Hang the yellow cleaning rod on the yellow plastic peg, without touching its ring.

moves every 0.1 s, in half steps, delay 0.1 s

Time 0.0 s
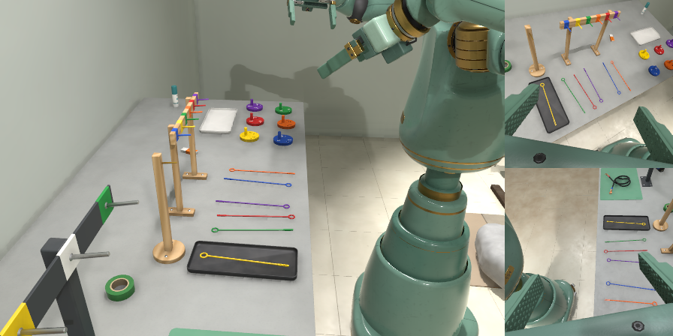C529 R545562561502562422401489488110e594563641 L542555438447565554569496573110e639541396

hold
R500506500 L500506500e505492503
R500522500e502506509 L500520500e509486511
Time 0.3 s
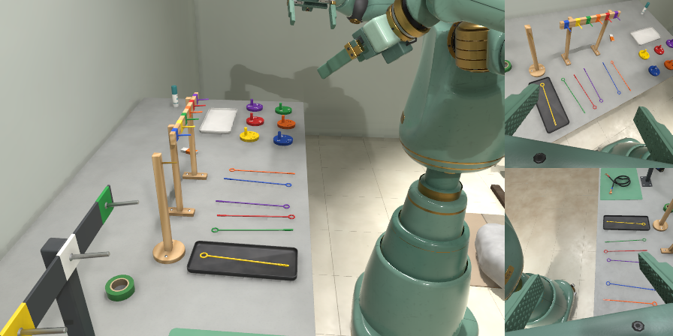C529 R545562561502562422401489488110e594563641 L542555438447565554569496572110e639541396

R499538502e502516515 L499536502e512490516
R499544502e500526515 L499544502e510502517
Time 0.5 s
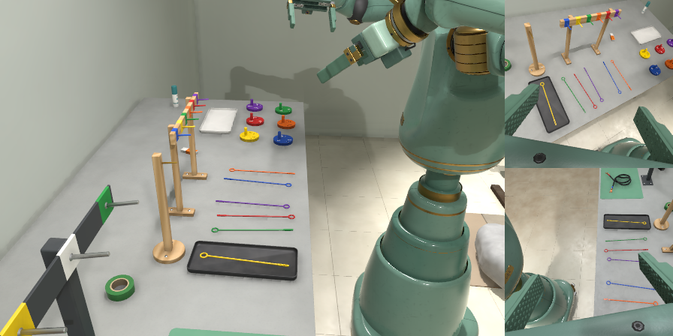C529 R544565561503562422401489488110e595564642 L542558438447566554569496572110e640540397

R500538500e497530512 L500538500e508510517
R502524499e497520510 L502524499e507508514
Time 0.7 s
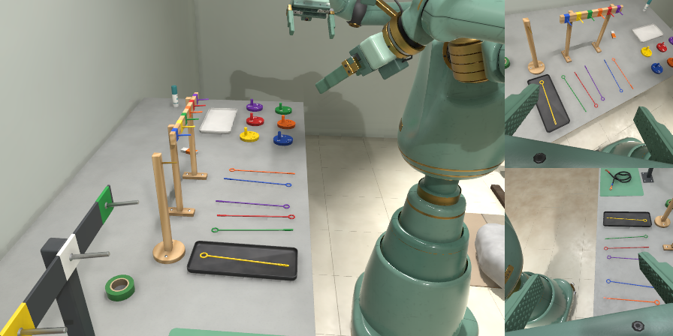C529 R544570561503562422401489488110e595567643 L541563438447566554569496572110e641540399

Re500506506 Le506498510
hold
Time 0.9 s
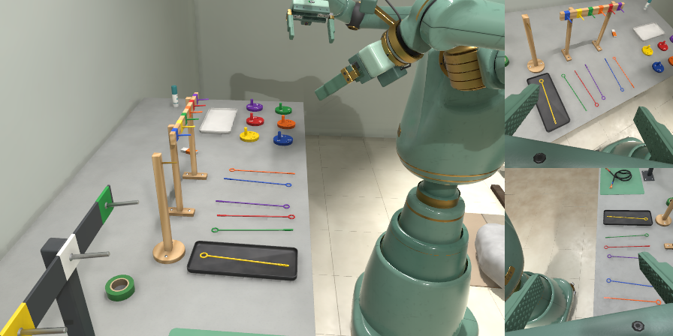C529 R544572561502562422401489488110e594569644 L541565438447566554569495572110e642541400

R502498501
hold
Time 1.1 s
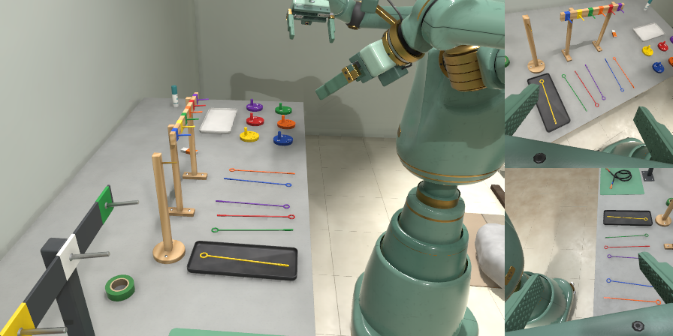C529 R545572561502562422401489488110e594569645 L542565438447565554569496573110e642540401

hold
L487520501
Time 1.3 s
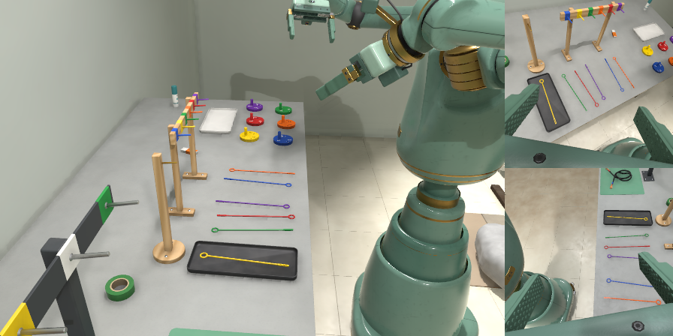C529 R545572561502562422401489488110e594569645 L542565438447565554569496573110e642540401

L470542502501500496500
L454564502500498494500
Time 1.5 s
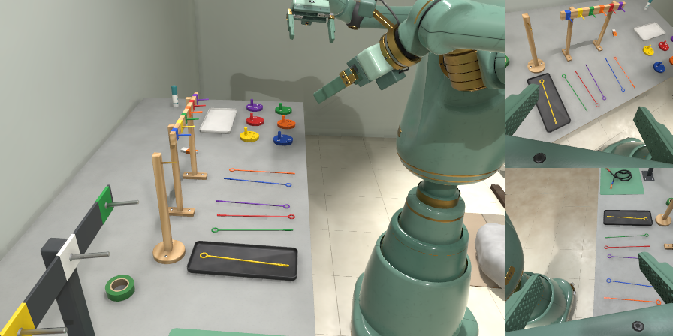C529 R545572561502562422401489488110e594569645 L540568438447565554569495572110e642540400

L442578501500498492500
L437586502500498492500
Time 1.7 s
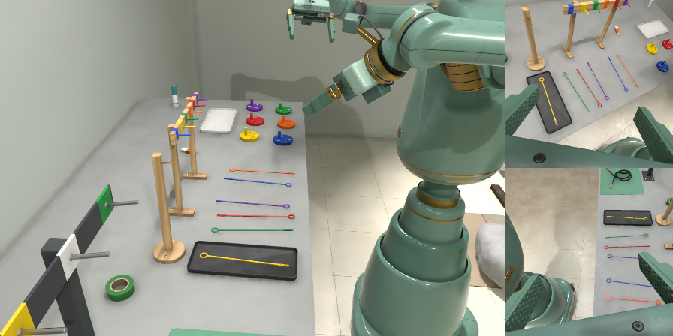C529 R545572561502562422401489488110e594569645 L535575438449567554568493573110e636541399

L437586502500496492500
L439588502500494492500
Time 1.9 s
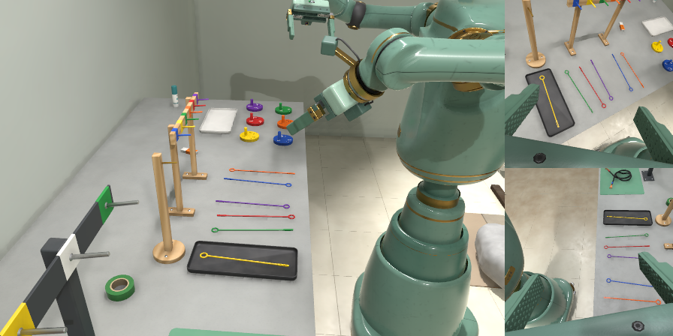C529 R544572561502562422401489488110e594569645 L528584438451568554568491573110e629543397

L439588504499492489487
L439588504497490489500
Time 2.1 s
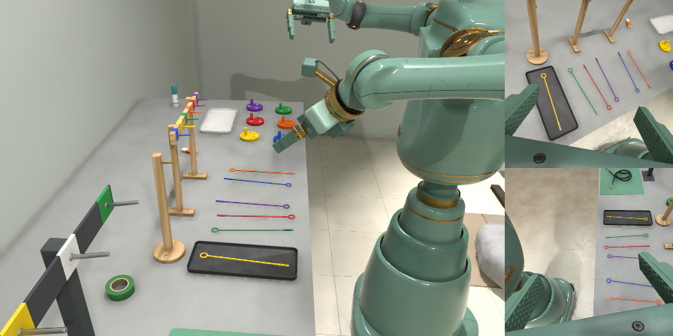C529 R545572561502562422401489488110e594569645 L522593439452570554566488574110e621545396

L439588504496490491482
L441588505496488491500
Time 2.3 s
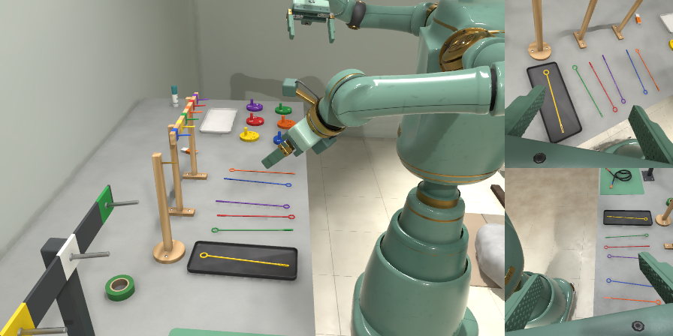C529 R544572561502562422401489488110e594569645 L515603439454572551563486576084e613549396

L443590505494486490487
L443592505492482490500
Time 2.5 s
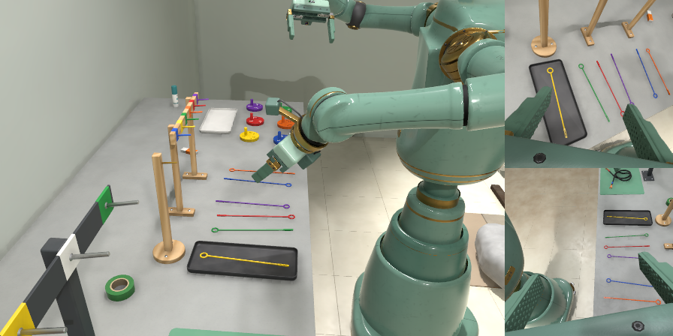C529 R544572561502562422401489488110e594569645 L509612440455575549560485579071e605554396

L445592506491480489486
L447592506489478489500
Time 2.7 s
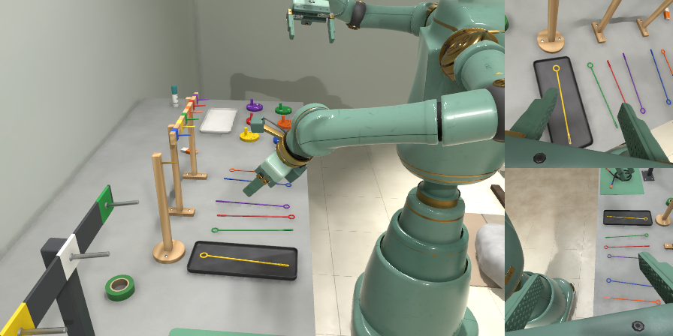C529 R544572561502562422401489488110e594569645 L503622441455578544554484583057e598560397

L447594506488478491487
L448596507486476490500e443564534
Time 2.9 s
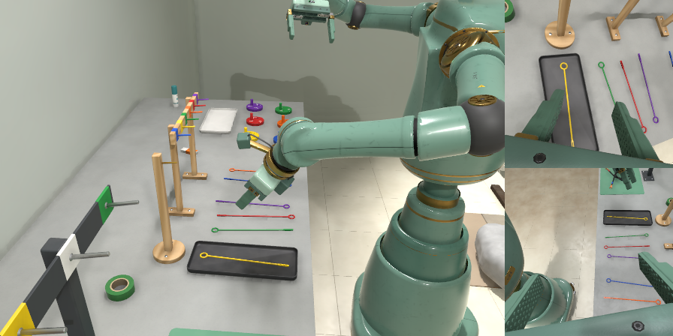C529 R544572561502562422401489488110e594569645 L498631442455581538548486587044e592568399

L453596506484474490487
L455594506484474491500
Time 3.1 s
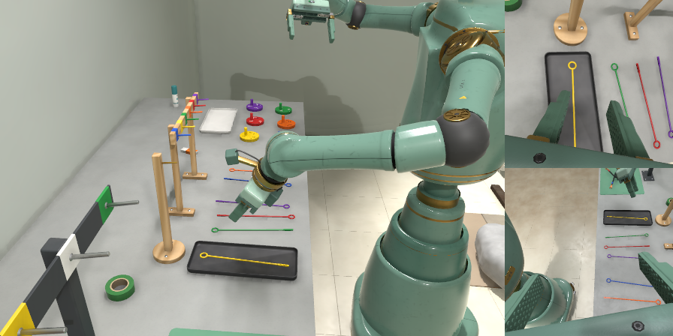C529 R544572561502562422401489488110e594569645 L493642442456584530540488591031e585575403

L459596506484474491500
L467586506484476491500
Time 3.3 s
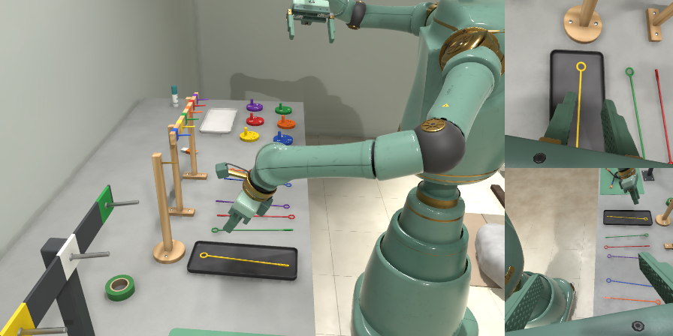C529 R544572561502562422401489488110e594569645 L488652443456587522531492595030e579581408

L474570503485480494500
L483550502489486495500
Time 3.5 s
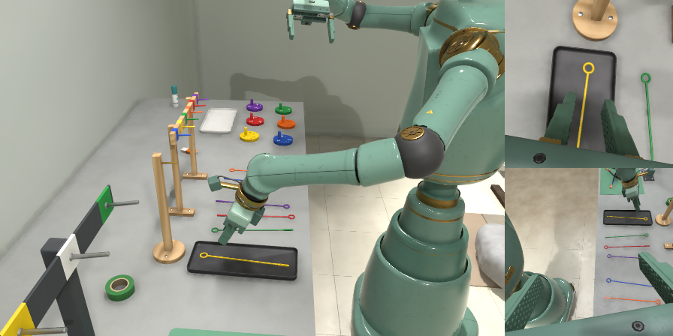C529 R544572561502562422401489488110e594569645 L485661444458590514524496597030e574587413

L490534499492490498500
L496516499
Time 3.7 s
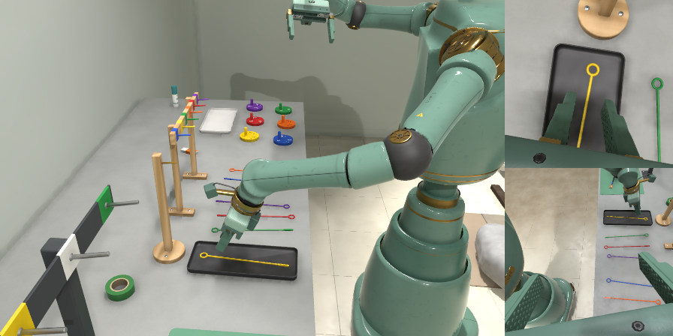C529 R544572561502562422401489488110e594569645 L483666444459591509520499598030e571590417

hold
hold
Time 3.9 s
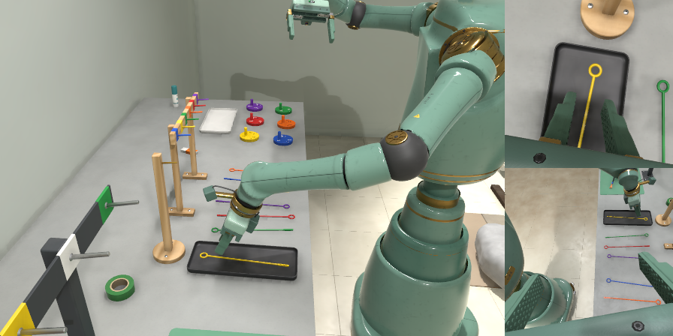C529 R544572561502562422401489488110e594569645 L483667444459591508518500598030e570591419

hold
L500500500
L498502499
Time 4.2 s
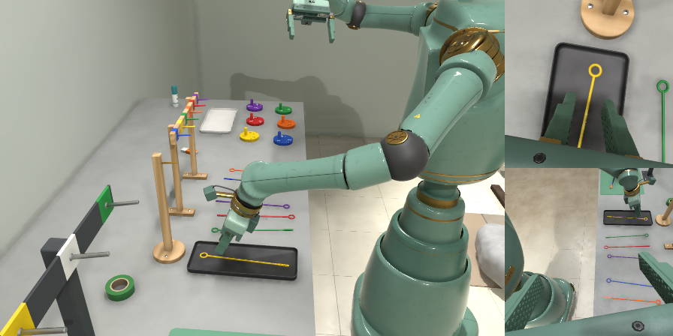C529 R544572561502562422401489488110e594569645 L483667444459591508518500598030e570591419

L498506501
L498508501
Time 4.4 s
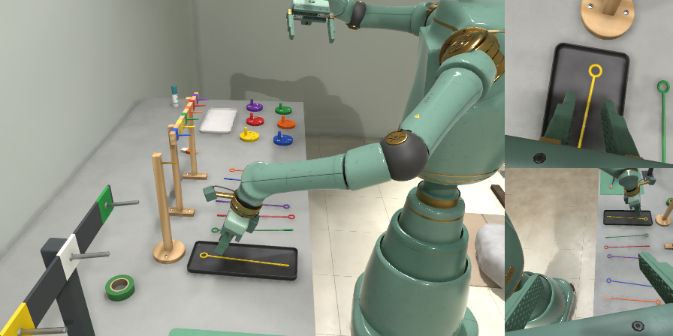C529 R544572561502562422401489488110e594569645 L483667444459591508518500598030e570591419

L498508501
L498508501
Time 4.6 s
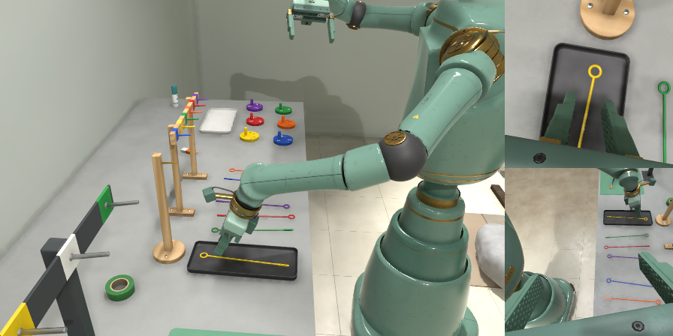C529 R544572561502562422401489488110e594569645 L482668444459591508518500598030e570592420

L499508502
L499510502501498498500
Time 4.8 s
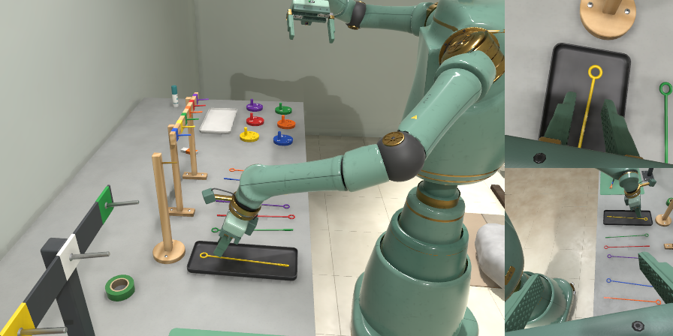C529 R544572561502562422401489488110e594569645 L482669444459591508518500598030e569593420

L498510501
L498510501
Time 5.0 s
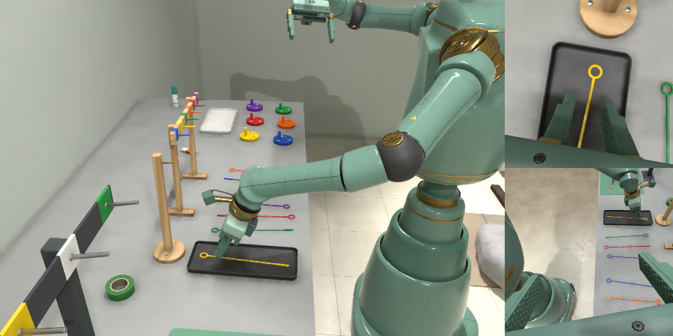C529 R544572561502562422401489488110e594569645 L482670445459591508518500598030e569593421

L500510500
L500508500498500499485
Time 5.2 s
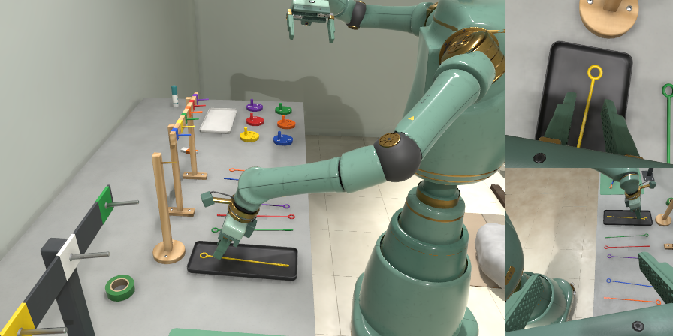C529 R544572561502562422401489488110e594569645 L482671445460591508517499598030e568594422

L500508500
L499508502
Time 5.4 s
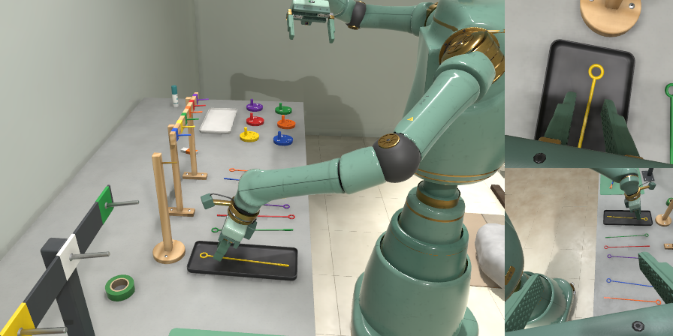C529 R544572561502562422401489488110e594569645 L482673445460591507517500598028e568594423

L502510501
L500510500
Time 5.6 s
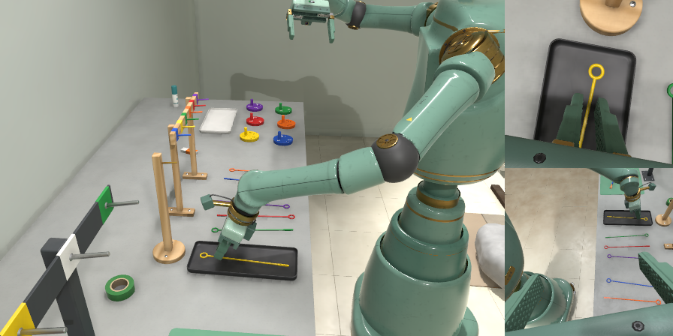C529 R544572561502562422401489488110e594569645 L482674445460591507517500598015e568595423

L501510498
L500510500
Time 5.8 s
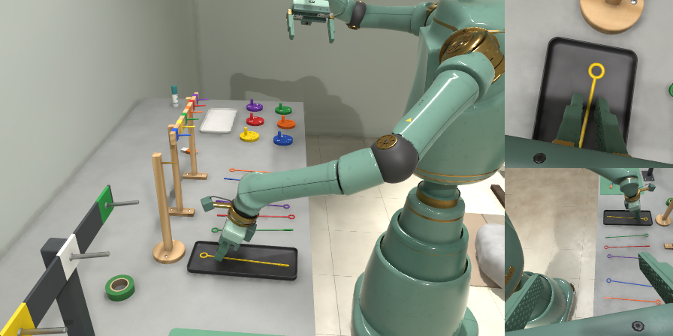C529 R544572561502562422401489488110e594569645 L482675445460591507517500598015e568596424

L502510501
L500498500
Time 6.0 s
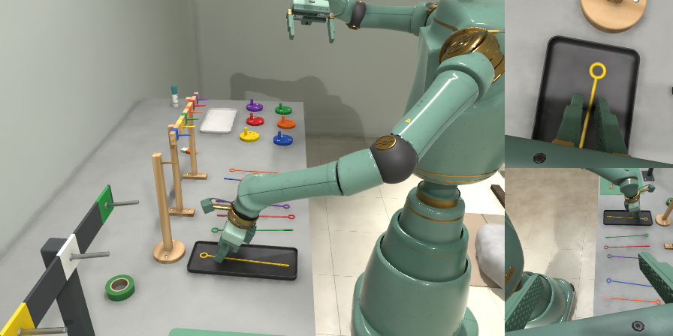C529 R544572561502562422401489488110e594569645 L481676445460591507517500598015e568596424

L502498501
hold
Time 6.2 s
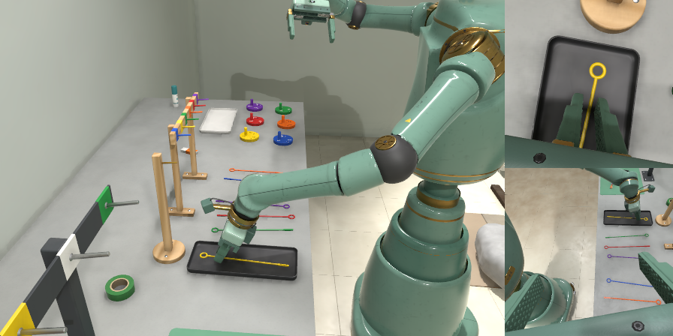C529 R545572561502562422401489488110e594569645 L482676445460591507517500598015e568596424

hold
hold
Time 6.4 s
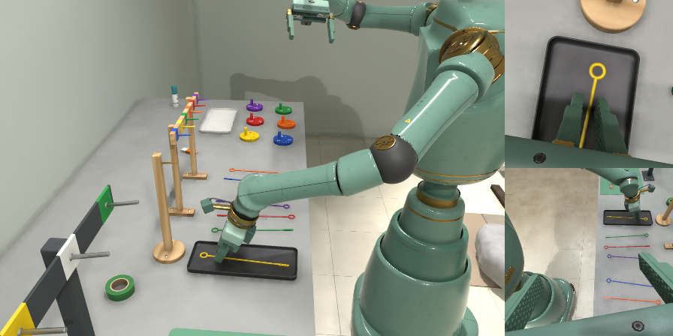C529 R544572561503562422401489488110e594569645 L481676445460591507517500598015e568596424

hold
L500500500500500500485
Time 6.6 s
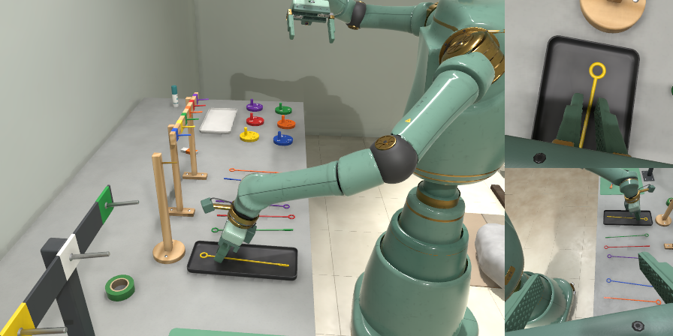C529 R545572561502562422401489488110e594569645 L482676445460591507517500598015e568596424

hold
hold
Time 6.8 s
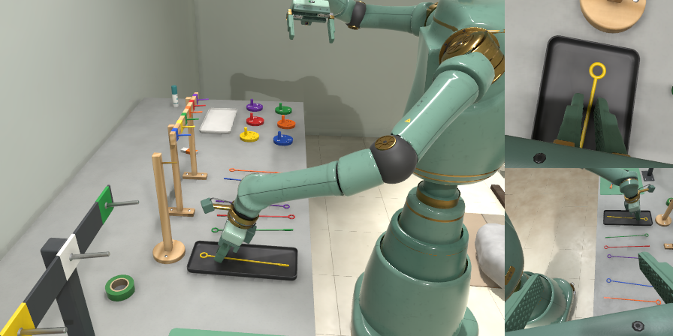C529 R544572561502562422401489488110e594569645 L481676445460591507517500598003e568596424

hold
L499474502504504507500
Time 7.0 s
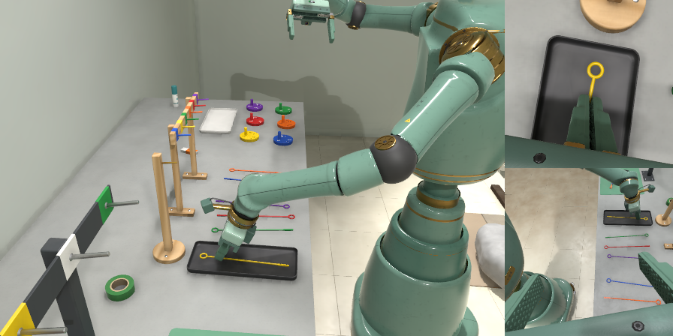C529 R544572561502562422401489488110e594569645 L481676445460591507517500598002e568596424

L499446502510508515500
L499418502515512521500
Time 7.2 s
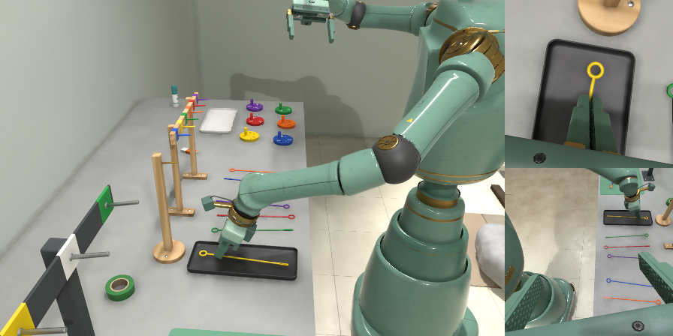C529 R544572561503562422401489488110e594569645 L481672445457590509519499598002e568595423

L498404506518514526500
L499402510519516530500
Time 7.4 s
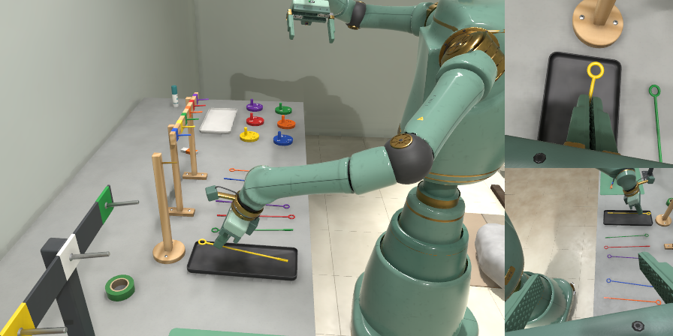C529 R544572561503562422401489488110e594569645 L481664445451585516523495597002e572592418

L499408510519516530500
L501416513518516532500
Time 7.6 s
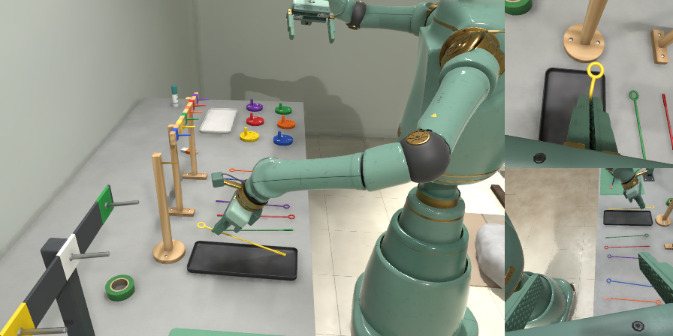C529 R544572561503562422401489488110e594569645 L481654447443578524529492595002e576588412

L500422515518514532500
L501428519518512534500
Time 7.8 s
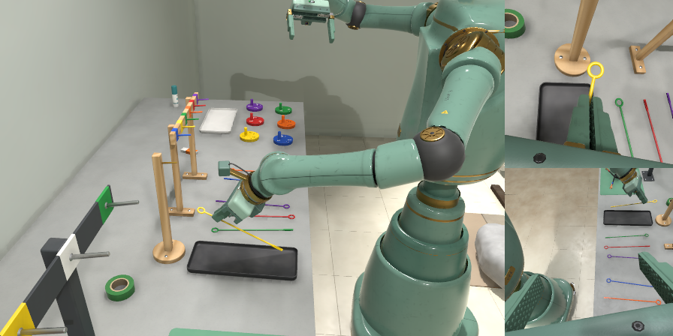C529 R544572561503562422401489488110e594569645 L481645448436570532535490593002e580585408

L502434523518512534500
L503440528517510536500
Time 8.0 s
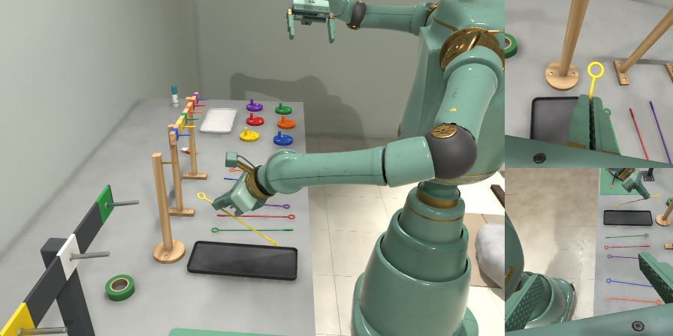C529 R544572561503562422401489488110e594569645 L481638450430560539540488591002e584582406

L502446532517506536500
L500454537515502537500
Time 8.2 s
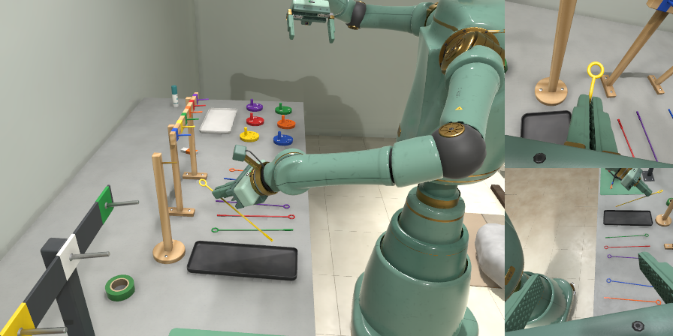C529 R544572561503562422401489488110e594569645 L481632453425548545545488589002e586581404

L499458541515500537500
L497464549515496537500e496518507
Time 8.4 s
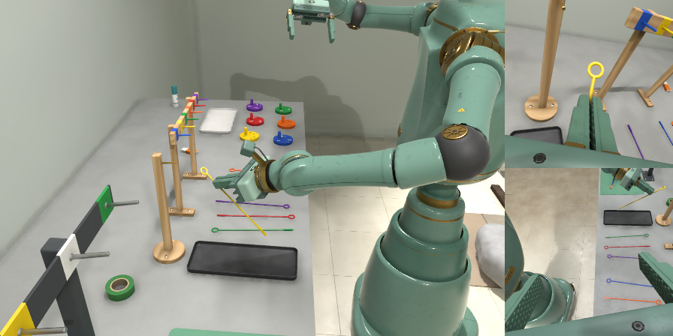C529 R545572561502562422401489488110e594569645 L481628456419536547547490588002e588582403

L498472553513494537500e488524513
L495478557511490536500
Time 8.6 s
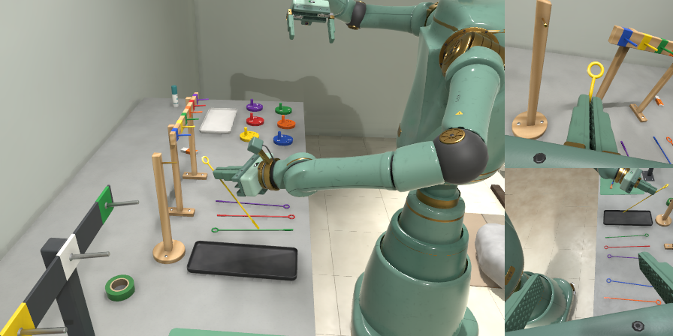C529 R545572561502562422401489488110e594569645 L481624461415522547546491588002e588584404

L495484559509486536500
L493488562508484533500
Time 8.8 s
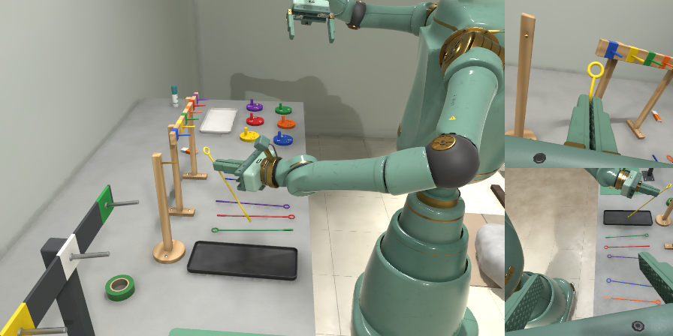C529 R544572561502562422401489488110e594569645 L480622467411510545544493590002e586587406

L491490564508482533500
L489494565508480533500
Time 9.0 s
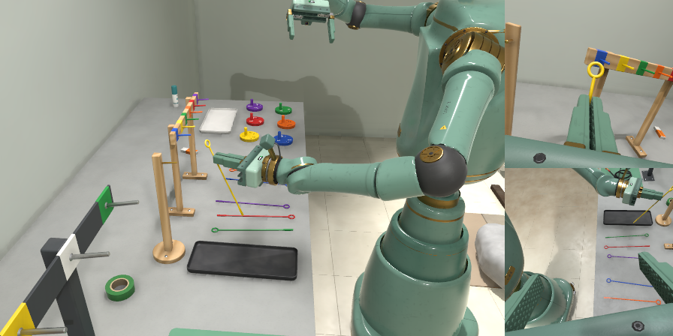C529 R544572561502562422401489488110e594569645 L479621474408498539539496592002e584594410

L486498567506478531500
L482502566505474528500
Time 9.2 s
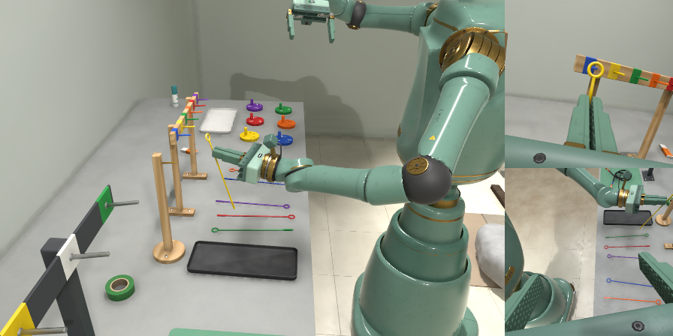C529 R544572561502562422401489488110e594569645 L478620481406486532533498594002e582603416

L481504563503472528500
L483504555502476523500
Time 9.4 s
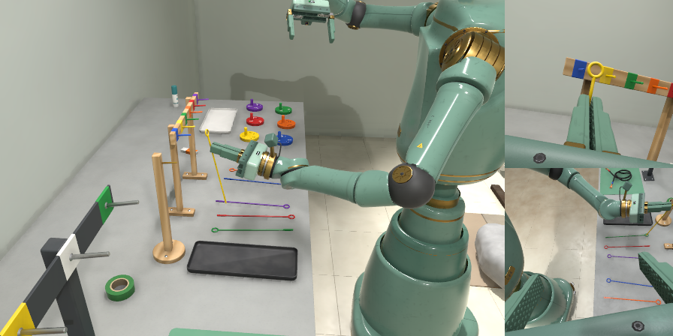C529 R544572561502562422401489488110e594569645 L476620487406476523524499597002e580611426

L484502545502480517500
L488502530501484511500
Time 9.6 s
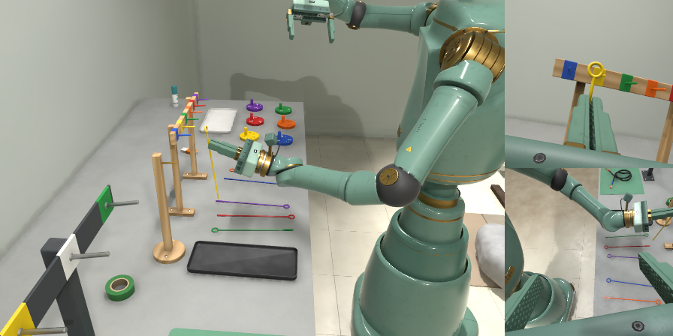C529 R544572561502562422401489488110e594569645 L474621493406468515516500599002e578618436

L490502520502488507500
L495502509
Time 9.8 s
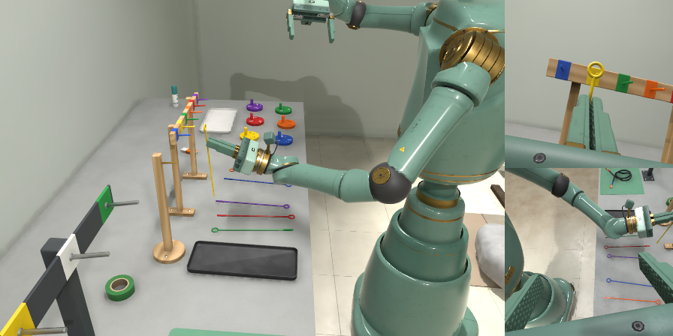C529 R544572561502562422401489488110e594569645 L473621496407465509510500599002e576621443

L499500504
hold
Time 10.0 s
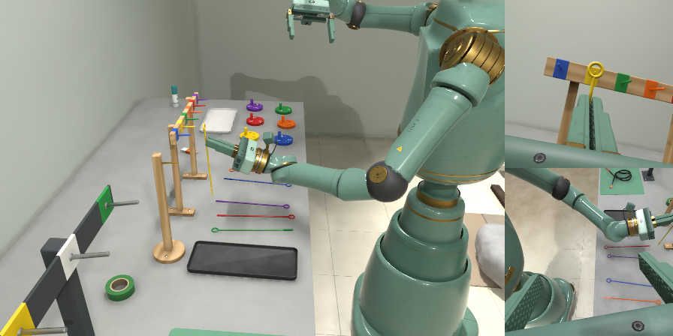C529 R544572561502562422401489488110e594569645 L472621497407464508508499600002e575622446

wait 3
L495500503
L488500505
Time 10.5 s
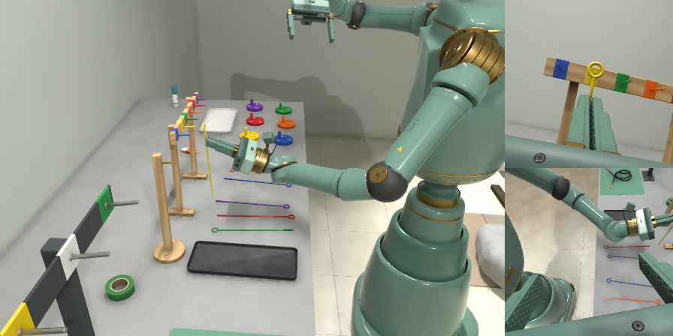C529 R544572561502562422401489488110e595569645 L472621497407464508509499600002e575622446

L480500505
L478498504
